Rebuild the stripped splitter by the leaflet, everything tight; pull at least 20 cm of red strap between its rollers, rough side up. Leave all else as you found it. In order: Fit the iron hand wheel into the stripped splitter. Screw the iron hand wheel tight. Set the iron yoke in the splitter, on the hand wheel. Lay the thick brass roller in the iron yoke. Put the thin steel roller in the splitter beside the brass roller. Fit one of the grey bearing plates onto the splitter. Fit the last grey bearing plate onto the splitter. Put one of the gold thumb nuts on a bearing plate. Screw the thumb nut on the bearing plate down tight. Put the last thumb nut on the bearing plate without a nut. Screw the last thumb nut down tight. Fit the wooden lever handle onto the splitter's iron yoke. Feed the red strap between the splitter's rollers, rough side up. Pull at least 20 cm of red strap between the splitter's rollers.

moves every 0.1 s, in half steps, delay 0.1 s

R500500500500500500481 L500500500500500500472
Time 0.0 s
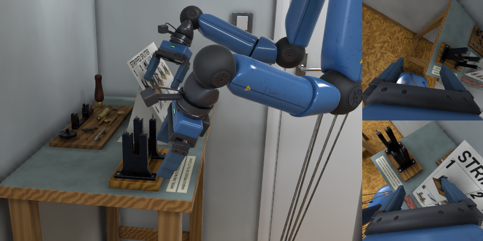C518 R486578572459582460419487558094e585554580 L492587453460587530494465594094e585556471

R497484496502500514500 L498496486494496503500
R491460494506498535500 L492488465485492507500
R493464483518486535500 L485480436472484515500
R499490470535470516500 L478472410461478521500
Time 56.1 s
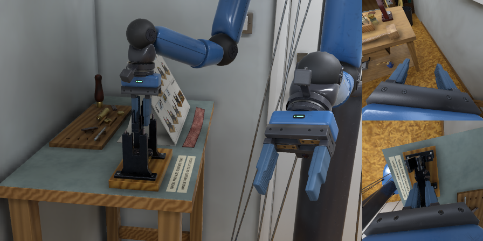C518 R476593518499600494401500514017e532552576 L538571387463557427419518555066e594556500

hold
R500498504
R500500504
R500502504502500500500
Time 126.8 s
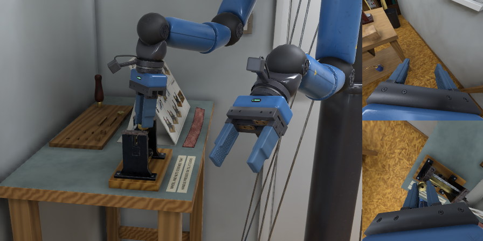C518 R479587501490599493443500582022e534536568 L522571410452557434429518568066e596556512

hold
hold
R500502500
R500504500500500500511
hold
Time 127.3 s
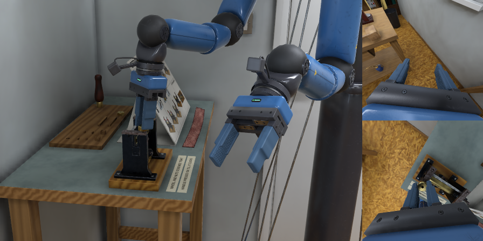C518 R479588501490599493443500582022e534536568 L522571410452557434429518568066e596556512

hold
hold
R500502500501500498500
R500504500509500487500
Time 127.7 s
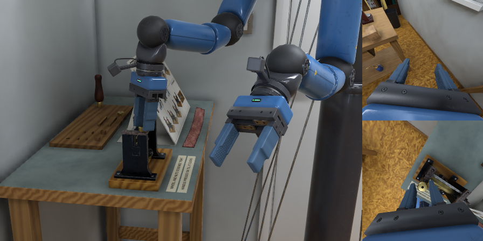C518 R479589501490599493443500582033e534536568 L522571410452557434429518568066e596556512

R500504500513500480500
R500502500509500485500
hold
R501500502502500499500
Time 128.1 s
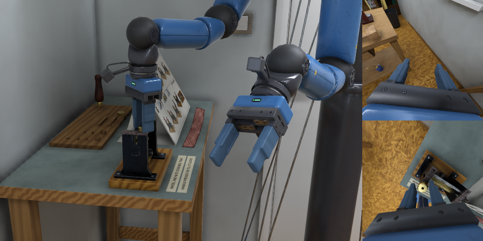C518 R479590501500600500443500582033e529530564 L522571410452557434429518568066e596556513

R501498502500500500467
hold
hold
hold
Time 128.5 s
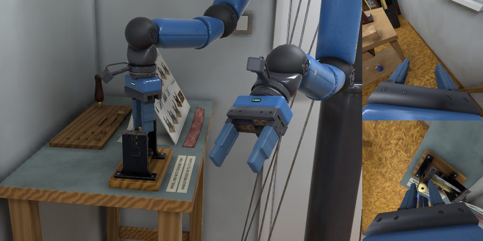C518 R479589501501600500443501582024e529529564 L522571410452557434429518568066e596556512

R500500500500508500500
R500500500500546500500
R500500500500586500500
R500500500500604500500
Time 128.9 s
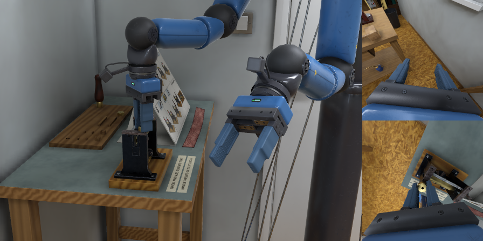C518 R479589501501600500456501590022e529529564 L522571410452557434429518568066e596556512

R500500500500608500500
R500500500500608500500
R500500500500608500500
R500500500500608500500
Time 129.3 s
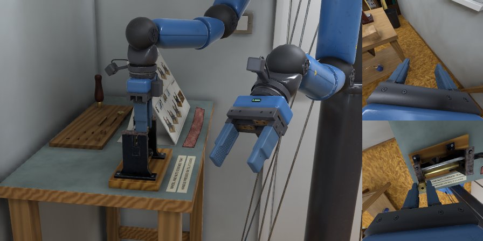C518 R479590501500600499535500594022e529530564 L522571410452557434429518568066e596556512

R500500500500608500500
R500500500500610500500
R500500500500608500500
R500500500499608498500
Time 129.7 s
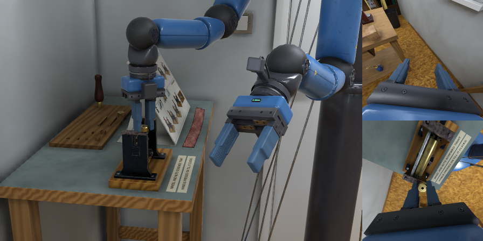C518 R479590501500600500593501538022e529530564 L522571410452557434429518568066e596556512

R500500500499610498500
R500500500500608500500
R500500500500608500500
R500500500500608500500
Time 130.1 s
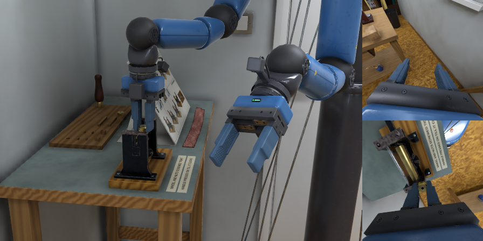C518 R479590501499600500590500457022e529530564 L522571410452557434429518568066e596556512

R500500500500608500500
R500500500500610500500
R500500500500610500500
R500500500500608500500
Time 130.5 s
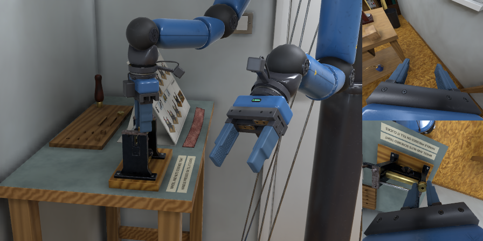C518 R479590501499600500529501404022e529529563 L522571410452557434429518568066e596556512

R500500500500608500500
R500500500498608501500
R500500500498608501500
R500500500500608500500
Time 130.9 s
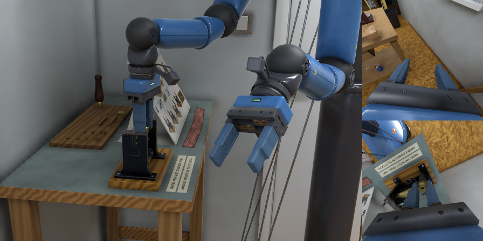C518 R479590501500600500449500414022e529529563 L522571410452557434429518568066e596556512

R500500500500608500500
R500500500500608500500
R500500500500608500500
R500500500500608500500
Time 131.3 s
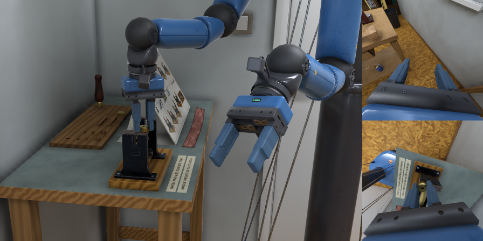C518 R479590501500600501402500479022e529529563 L522571410452557434429518568066e596556512

R500500500500602500500
R500500500500562500500
R500500500500520500500
R500500500500504500500
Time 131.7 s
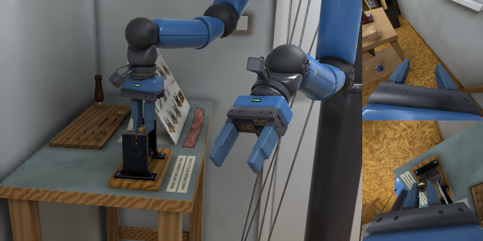C518 R479590501501600500411500545022e529529563 L522571410452557434429518568066e596556512

hold
hold
R500500500500500500511
hold
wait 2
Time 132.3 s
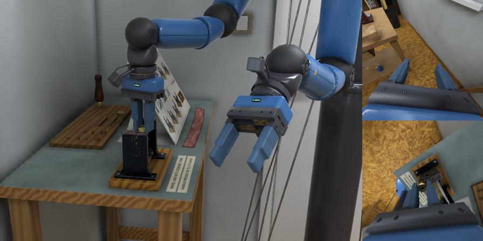C518 R479590501501600500412500547022e529529563 L522571410452557434429518568066e596556512

hold
hold
R500500500500492500500
R500500500500456500500
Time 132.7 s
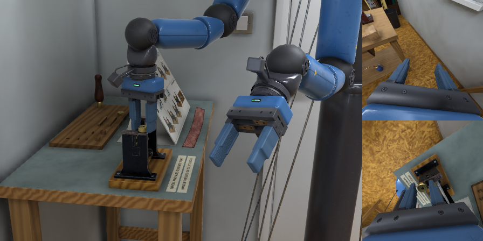C518 R479590501501600500411500546033e529529563 L522571410452557434429518568066e596556512

R500498500500418500500
R500498500500402500500
R500500500500400500500
R500500500500398500500
